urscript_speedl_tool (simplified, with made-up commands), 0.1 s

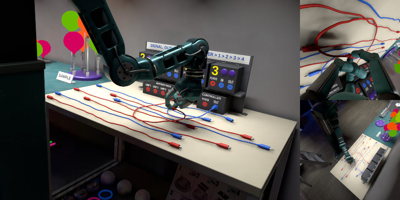R 114 308 923, -34 82 46, -48 -57 67, 21, tips 0 30 107, 11 7 150, -11 7 150. Base. Camera 367, 2 29 96, 100 -8 0

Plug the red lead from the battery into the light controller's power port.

speedl(in_tool([-0.074, 0.019, 0.000, -0.01, -0.43, 0.52]), a=5)
rq_move(220)
set_thumb([0.000, 0.000, 0.000])
set_index([0.000, 0.000, 0.000])
set_middle([0.000, 0.000, 0.000])
set_base([0.000, 0.000, 0.00])
